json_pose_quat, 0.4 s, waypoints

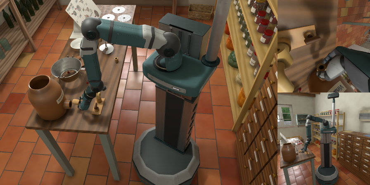R 329 -443 80, -10 -86 -51, 73 29 -62, 15, tips 14 26 124, 15 68 125, 6 45 63. Base. Camera 829 414 1186, -52 -41 -75, -57 82 -5
{"arm": {"position": [0.329, -0.443, 0.080], "rotation": [0.159, 0.369, 0.786, -0.470], "gripper": 0.015, "thumb": [0.014, 0.026, 0.124], "index": [0.015, 0.068, 0.125], "middle": [0.006, 0.045, 0.063]}, "base": [0.000, 0.000, 0.000]}

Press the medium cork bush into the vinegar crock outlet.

{"arm": {"position": [0.341, -0.441, 0.065], "rotation": [0.157, 0.294, 0.810, -0.482], "gripper": 0.000, "thumb": [0.016, 0.039, 0.121], "index": [0.017, 0.056, 0.122]}}
